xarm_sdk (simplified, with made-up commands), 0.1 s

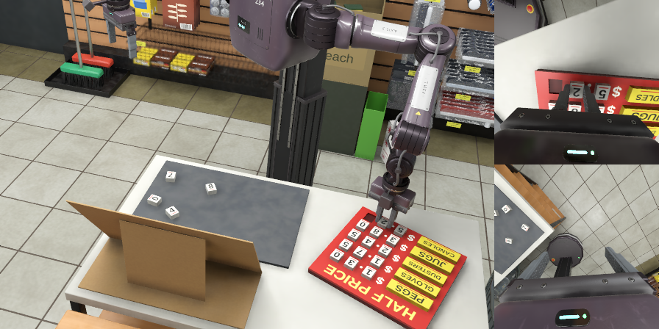R 462 -202 331, 0 0 -100, 0 -100 0, 110. L 120 593 33, 0 0 -100, -24 97 0, 25. Base. Camera 1156 1171 1084, -52 -59 -62, -77 63 5
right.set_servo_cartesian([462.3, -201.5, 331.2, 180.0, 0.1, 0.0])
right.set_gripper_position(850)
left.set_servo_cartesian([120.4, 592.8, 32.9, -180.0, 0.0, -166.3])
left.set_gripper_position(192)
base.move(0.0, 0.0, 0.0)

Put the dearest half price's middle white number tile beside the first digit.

right.set_servo_cartesian([462.6, -201.3, 331.1, 180.0, 0.1, 0.0])
left.set_servo_cartesian([120.4, 592.5, 32.1, -179.9, 0.1, -166.3])
left.set_gripper_position(308)
